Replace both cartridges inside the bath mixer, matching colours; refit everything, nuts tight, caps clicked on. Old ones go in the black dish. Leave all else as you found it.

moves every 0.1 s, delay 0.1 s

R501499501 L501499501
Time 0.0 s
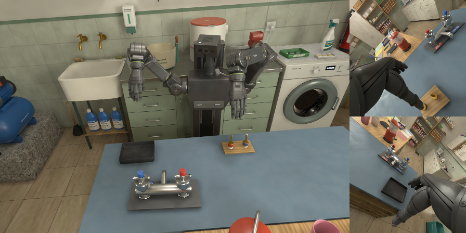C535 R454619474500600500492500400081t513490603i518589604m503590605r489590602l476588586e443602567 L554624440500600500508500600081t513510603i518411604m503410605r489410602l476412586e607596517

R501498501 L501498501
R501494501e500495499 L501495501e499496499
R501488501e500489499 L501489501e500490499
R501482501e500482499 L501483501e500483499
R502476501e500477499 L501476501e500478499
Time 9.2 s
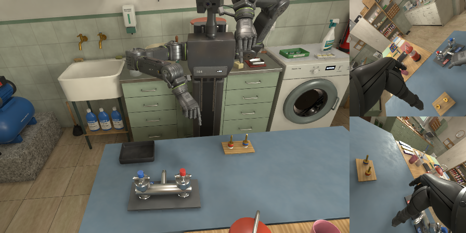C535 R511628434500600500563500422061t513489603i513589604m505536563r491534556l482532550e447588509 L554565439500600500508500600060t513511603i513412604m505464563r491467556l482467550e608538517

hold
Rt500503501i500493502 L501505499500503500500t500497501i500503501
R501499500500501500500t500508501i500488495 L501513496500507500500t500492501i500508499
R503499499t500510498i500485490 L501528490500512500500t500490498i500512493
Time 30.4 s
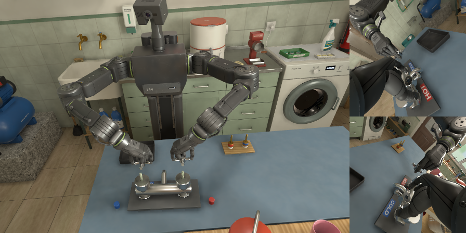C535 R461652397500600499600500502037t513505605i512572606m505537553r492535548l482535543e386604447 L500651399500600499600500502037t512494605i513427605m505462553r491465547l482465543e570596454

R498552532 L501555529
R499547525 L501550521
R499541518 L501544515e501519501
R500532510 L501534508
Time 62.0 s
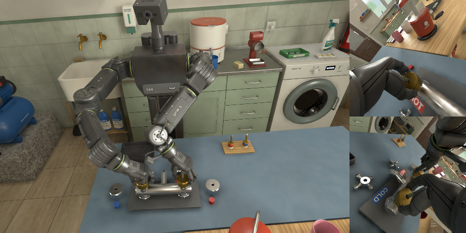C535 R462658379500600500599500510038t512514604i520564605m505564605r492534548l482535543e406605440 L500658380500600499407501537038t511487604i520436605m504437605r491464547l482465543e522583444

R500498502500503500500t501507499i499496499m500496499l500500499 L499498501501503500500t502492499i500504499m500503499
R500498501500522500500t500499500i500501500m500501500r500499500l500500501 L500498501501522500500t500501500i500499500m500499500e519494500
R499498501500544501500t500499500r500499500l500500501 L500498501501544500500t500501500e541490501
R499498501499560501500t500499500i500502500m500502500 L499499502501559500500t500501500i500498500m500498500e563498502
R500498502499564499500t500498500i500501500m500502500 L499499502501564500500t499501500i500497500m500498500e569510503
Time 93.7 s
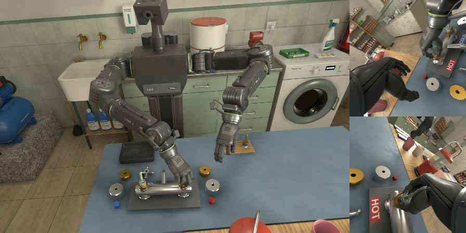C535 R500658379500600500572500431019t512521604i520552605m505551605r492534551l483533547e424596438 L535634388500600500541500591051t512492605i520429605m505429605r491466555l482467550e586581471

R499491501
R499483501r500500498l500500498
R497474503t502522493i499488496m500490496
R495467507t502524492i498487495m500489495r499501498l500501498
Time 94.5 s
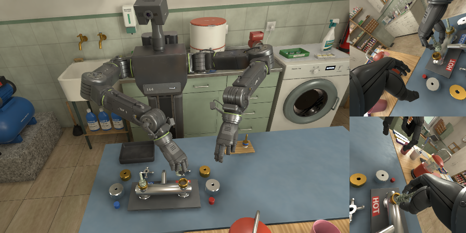C535 R493646386500600499573499431017t512522604i521552605m505551605r491535548l482534543e412586440 L535634388500600500541500591051t512492605i520429605m505429605r491466555l482467550e586581471

R449503549501498500500e441486519
R448505551501498500500e442491522
R448508551e443496525
R448510550501498501500e445500528
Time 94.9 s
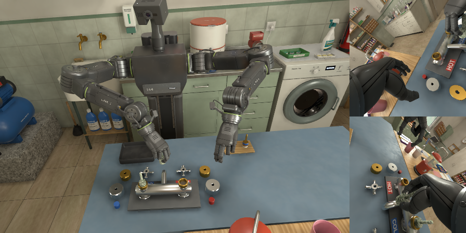C535 R478646399501600499574499433018t512522604i521552605m505551605r492535547l482535543e397582444 L534634388500600500541500591051t512492605i520429605m505429605r491466555l482467550e586581471

R449512550e446505531
R449513550501498500500e448508535
R450514550501498500500
R450516550502498500500
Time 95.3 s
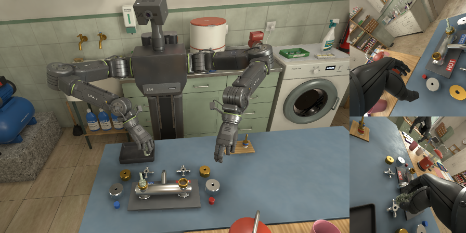C535 R459651417501600498575498434018t512522604i521552605m505551605r492535547l482535543e374584458 L534634388500600500541500591051t512492605i520429605m505429605r491466555l482467550e586581471

R452517547502498501500
R456517544501498501500
R463517537501498501500e465524543
R471517530501498500500
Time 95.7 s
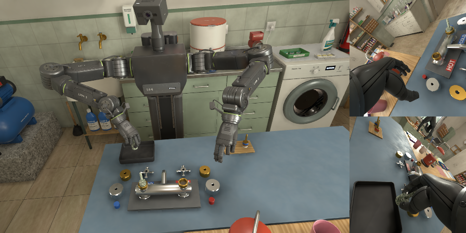C535 R444656431500600499577499436017t512522604i521552605m505551605r492535547l482535543e359590473 L534634388501600500541500591051t512492605i520429605m505429605r491466555l482467550e586581471

R480516521501498500500i496485494m500489495r500501500
R488513513
R495509506
R498505503
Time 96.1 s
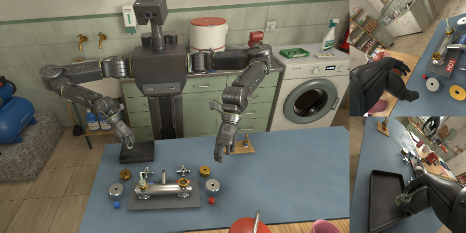C535 R439661436501600500578499437018t512522604i519552605m505551605r492536547l482535543e355595480 L534634388501600500541500591051t512492605i520429605m505429605r491466555l482467550e586581471

hold
hold
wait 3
R501499501
R502500501
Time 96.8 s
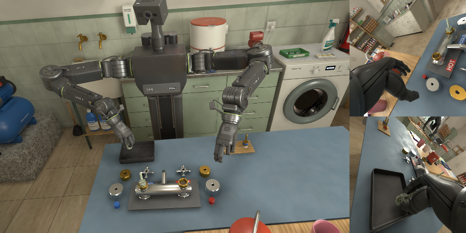C535 R439661436500600500578500437018t512522604i519552605m506551605r492536547l482535543e355595480 L534634388501600500541500591051t512492605i520429605m505429605r491466555l482467550e586581471

hold
hold
R500499501
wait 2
R500505500
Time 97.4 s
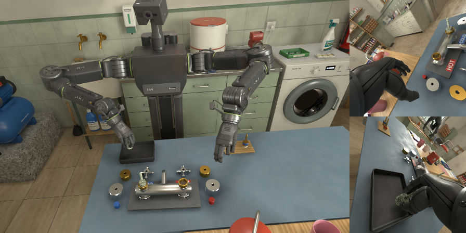C535 R439662436500600500578500437018t512522604i519552605m506551605r492536547l482535543e355595479 L534634388501600500541500591051t512492605i520429605m505429605r491466555l482467550e586581471

R499511500
R499519500
R499524500
R500523501
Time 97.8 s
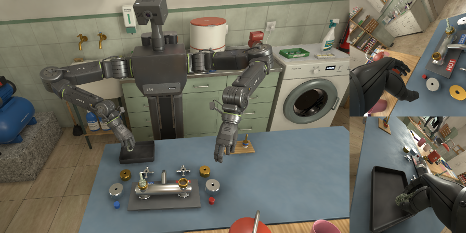C535 R439666436500600500578500437018t512522604i519552605m506551605r492536547l482535543e355597479 L534634388501600500541500591051t512492605i520429605m505429605r491466555l482467550e586581471

R500519501
R501513501
R501508501
hold
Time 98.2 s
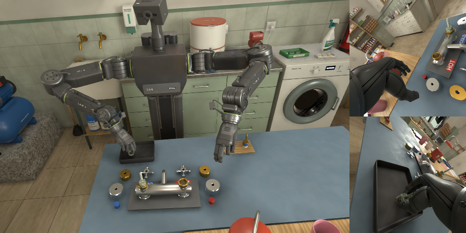C535 R439672436500600500578500437018t512522604i519552605m506551605r492536547l482535543e356600477 L534634388501600500541500591051t512492605i520429605m505429605r491466555l482467550e586581471

R500501501
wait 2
R500501501t501514496i499492497m500495498 L502500505500501500500t500497500i499501500m500502500
Rt500501500i500499500m500499500 L504502510500502500500t501492500i499504500m500504499r500500499l500500499
Rt500499500i500501500m500501500 L508504519500503500500t500498500i500501500m500501500r500501500l501500500
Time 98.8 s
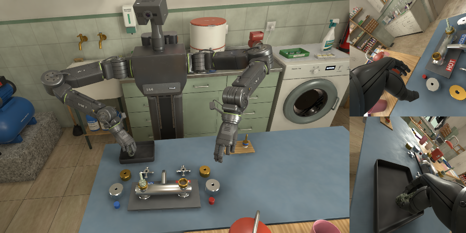C535 R439673436501600500578500437019t512521604i519553605m506552605r492536547l482535543e356600477 L535634388501600500541500591049t512491605i520429605m505430605r491466555l482467550e586581472

R500499501t500499500i500502500m500502500 L512506527500504500500t500501500
R500492501t500499500i500502500m500503500 L515508536500505500500i500499500r500500501l500500501
R499483499500501501500t500498500i500503500m500503500 L518510543500505501500t500502500e526511536
R498469492500504501500t500493500i500508500m500510500r500498502l500500502 L520512547500505501500
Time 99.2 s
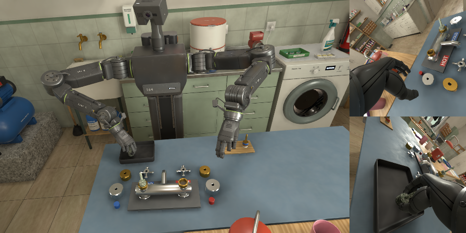C535 R439672436500600500578500437023t512519604i519555605m506554605r492536547l482535543e356600477 L538636396501600500544500590047t513490605i520430605m505431605r492467556l482467550e591584477

R496457483500507500500t501489500i500513500m500514500r500498503l500499503 L521513548500505500500
R492451469500510500500i500513500m500513500r500498506l500498505 L521514549500506500500
R489451458500511500500l500499503e504477496 L521514548500506500500
R487455450500512500500l500500503e508477490 L520515548501505500500
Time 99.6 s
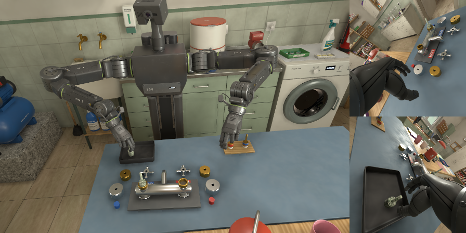C535 R438660431500600500573500432045t513509605i519567606m506567605r492534551l482533546e356595478 L544640411500600499550501587048t513491605i520430605m505431605r492466556l482467550e600589492

R487459446500512500500r500500502e512478485 L520516547501505500500
R486463443499512500500i501500500r500500502e515480482 L520517546501505500500
R485467441499512500500l501500501 L519517544501505500500
R485470442499512500500t500501500l501499501 L517517540501505500500
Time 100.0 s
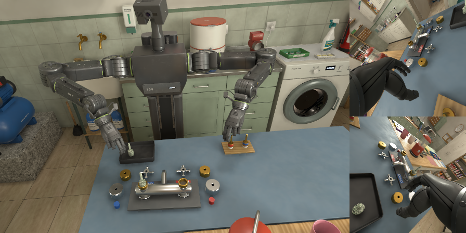C535 R433645411500600501562500422051t513507604i520571606m506570605r492534555l482533549e360586473 L552646428500600499555501583048t513491605i520430605m505431605r492466556l482467550e605601513

R485473444499512500500l500500501 L514517534501505500500
R487478452499512500500l500500501 L511516527501505500500
R489483460499511501500 L508515520501505500500
R492489472499509501500 L505512513500505500500
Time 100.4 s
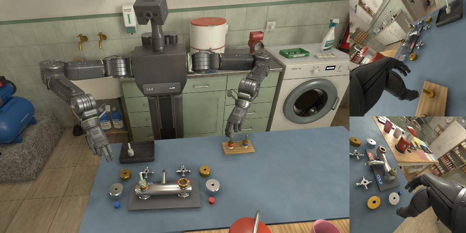C535 R429636393501600501551500414050t513508604i520571606m506570605r492534555l482533550e366583466 L556652439500600499560501580048t513491605i520430605m505431605r492466556l482467550e605607524

R495493481499507501500 L503509507
R497496491 L501505503
hold
hold
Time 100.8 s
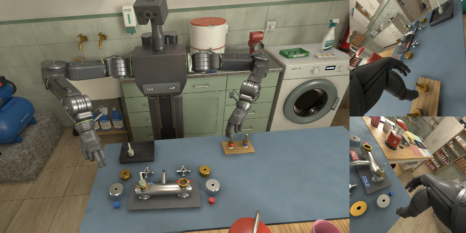C535 R427634386500600500544500410050t513508604i520571606m506570605r492534555l482533550e368583464 L557655441500600499563501578048t513491605i520430605m505431605r492466556l482467550e605608526

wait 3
L500499501
hold
hold
L500505501t500495500i500505500m500505500
L499512502
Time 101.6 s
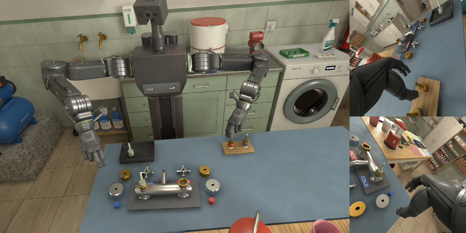C535 R427634386500600500544500410050t513508604i520571606m506570605r492534555l482533550e368583464 L557655441500600499563501578046t513490605i520431605m505432605r492466556l482467550e605608526

L499523502501500499500t500495500i500505500m500505500
L499532502t500496500i500505500m500505500
L499534502t500496500i500505500m500505500
L499532502t500496500i500505500m500505500e502493490
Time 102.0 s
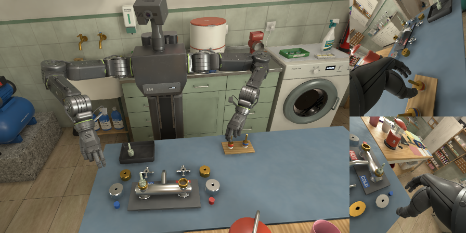C535 R427634386500600500544500410050t513508604i520571606m506570605r492534555l482533550e368583464 L557665442501600500563499578033t513484605i520438605m505439605r492466556l482467550e605607524

L500523501t500496500i500506500m500505500e501494491
L499515501t500495500i500506500m500506500e501495493
L499507501t500495500i500506500m500506500e501497495
L500503501t500495500i500506500m500506500
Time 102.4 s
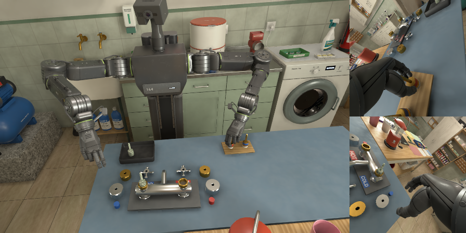C535 R427634386500600500544500410050t513508604i520571606m506570605r492534555l482533550e368583464 L557671442501600500563499578023t513480605i520444606m505445606r492466556l482467550e605605522

L500501501t500499500i500501500m500501500
Lt500492498i500503499m500503498r500500499l501500499
Lt501486496i499506498m500506497r500500497l501500498
Lt501482494i499508497m500508496
Lt501484495i499508497l500500498
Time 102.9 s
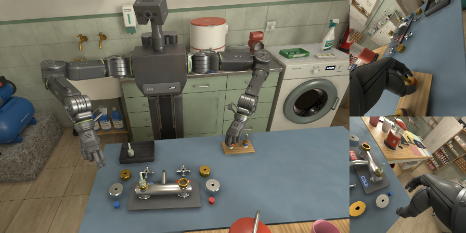C535 R427634386500600500544500410050t513508604i520571606m506570605r492534555l482533550e368583464 L557671442501600500563499578019t513478605i520446606m505446605r492466554l482467549e605605522

Lt501483495i499510497m500509497r500500498l500500498
L499495500r500500498
L498489499r500500498l501500498
L491480492500501500500
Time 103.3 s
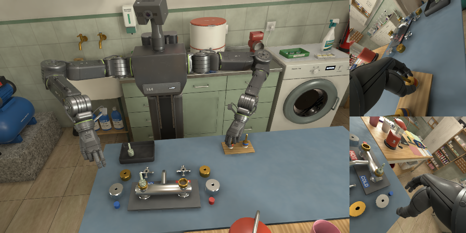C535 R427634386500600500544500410050t513508604i520571606m506570605r492534555l482533550e368583464 L557671442501600500563499578018t513478604i521447605m506447605r492466552l482467547e605605522

L480472481t502483495r500500498l500500498
L468468468500502500500
L459469459
L454471453499502500500r500499498l500499499
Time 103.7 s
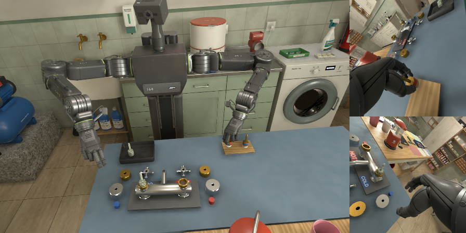C535 R427634386500600500544500410050t513508604i520571606m506570605r492534555l482533550e368583464 L551663435501600501564499577018t513478604i521447605m506447605r492467550l482467545e605602510

L452474451
L451476451499502501500e476477431
L451478451
L451479450499502501500t503482495r500499499l500499499
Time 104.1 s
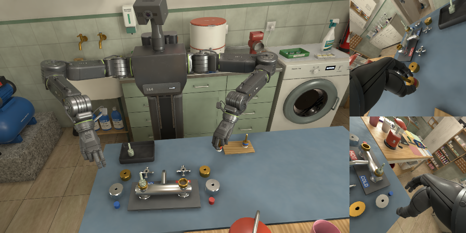C535 R427634386499600500544500410050t513508604i520571606m506570605r492534555l482533550e368583464 L535654418500600501565499576018t513478604i521447605m506447605r492466548l482466544e598595487

L450480449499502500500
L450482449499502500500
L450483449
L452486451499501500500
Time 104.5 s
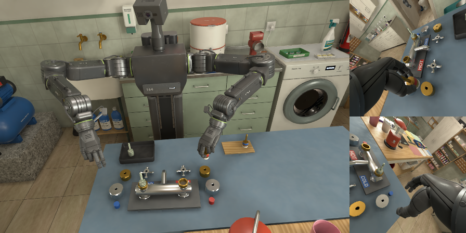C535 R427634386500600500544500410050t513508604i520571606m506570605r492534555l482533550e368583464 L521649403501600501567499574018t514478605i521447605m506447605r492465547l482465543e589591471

L454489453499502500500e449496457
L460493459
L467497466499502501500
L477501476
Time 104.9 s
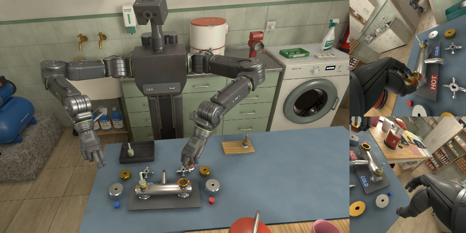C535 R427634386500600500544500410050t513508604i520571606m506570605r492534555l482533550e368582464 L504645385501600501569499573018t514478605i521447605m506447605r492465547l482465543e569590454

L487505486
L495506493499500500500
hold
L501501500
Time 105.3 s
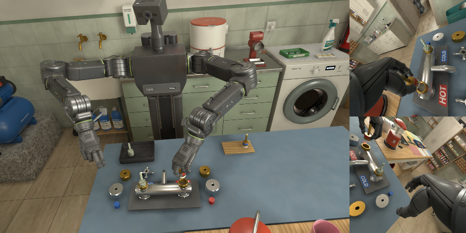C535 R427634386500600500544500410050t513508604i520571606m506570605r492534555l482533550e368583464 L499646380500600501569499572018t514478605i521447605m506447605r492465547l482465543e565591451

hold
hold
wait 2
L502499502
hold
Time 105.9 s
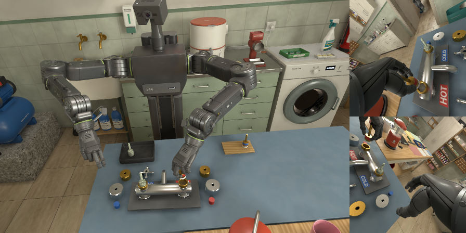C535 R427634386500600500544500410050t513508604i520571606m506570605r492534555l482533550e368583464 L499646379500600500569500572018t514478605i521447605m506447605r492465547l482465543e565591451

hold
hold
hold
L501506501
L501513501
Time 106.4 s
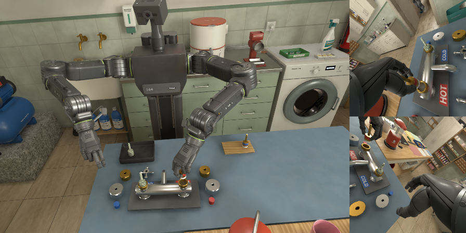C535 R427634386500600500544500410050t513508604i520571606m506570605r492534555l482533550e368583464 L500646379500600500569500572018t514478605i521447605m506447605r492465547l482465543e565591451

L501519501
L501520501
L501516502
L501512502
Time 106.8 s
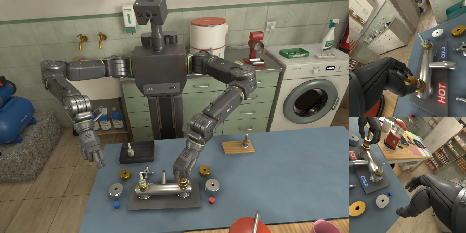C535 R427634386500600500544500410050t513508604i520571606m506570605r492534555l482533550e368583464 L500653379500600500569500572018t514478605i521447605m506447605r492465547l482465543e565594451

hold
L500502501
hold
hold
L500504501t502479493i497511496m499510496r499499500
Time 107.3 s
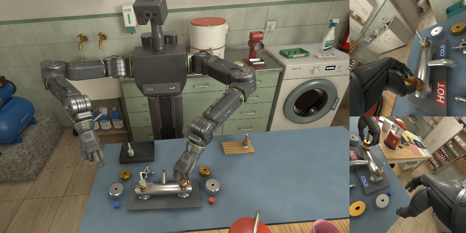C535 R427634386500600500544500410050t513508604i520571606m506570605r492534555l482533550e368583464 L500655379500600500569500572018t514478605i521447605m506447605r492465547l482465543e565596451

L500508501t503471488i496515494m499514493
L500512501
L501515501t503470488e497506498
L501515501r500500499e497505498
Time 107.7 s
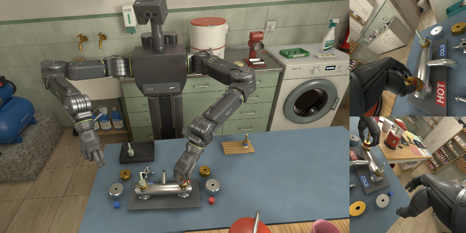C535 R427634386500600500544500410050t513508604i520571606m506570605r492534555l482533550e368582464 L500656380500600500569500572018t514477604i519447605m505447605r491464547l482465543e565596450

L501512501
L500509502
hold
hold
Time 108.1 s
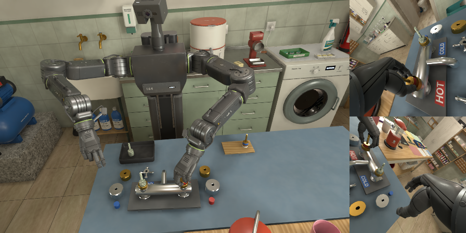C535 R427634386500600500544500410050t513508604i520571606m506570605r492534555l482533550e368582464 L500658379500600500569500572018t514477605i519447605m505448605r491464547l482465543e564597450

hold
R503500499500499500500 L501505502t502477492i499511497m499510496
R506501499500497500500t500501500i500499500m500499500 L501503501t500492498i500504499m500504499
R513502497500495500500 L501501501t500501500i500499500m500499500
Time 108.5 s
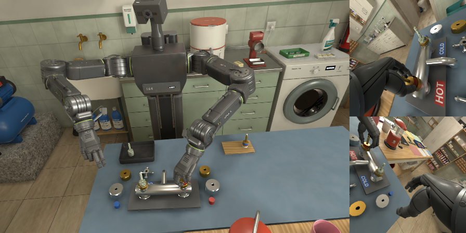C535 R427634386500600500545500411050t513508604i520570606m506570605r492534555l482533550e369582463 L500658380500600500569500572018t514478605i519447605m505447605r491464547l482465543e564597450

R519503497500494500500 L501499501t500501500
R526504496500493500500 L501492502t500501500i499498500m500498500
R532504495500493500500 L501483502t500502500i500498500m500497500
R537505494500492500500e524498480 L500468502t500505500i500495500m500493500r500501501l500500501
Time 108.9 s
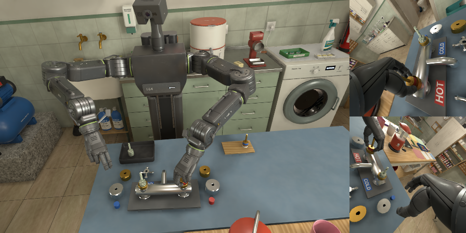C535 R433635384500600500551500414049t513509604i520570606m506569605r492534555l482533550e371583461 L500657379500600500569499572023t514480605i519444605m505445605r491464547l482465543e564597450

R540506493500492500500 L502457502500499500500t499509500i501489500m500489500r500502503l500500502e502479504
R540506493499492500500 L512454504500496500500t499511500i501487500m500487500r500501505l500501503
R538506493499493500500 L525456507500491500500l501502505
R535506494499493499500 L541465511500488500500t500504500m500495500r500500502l501501503
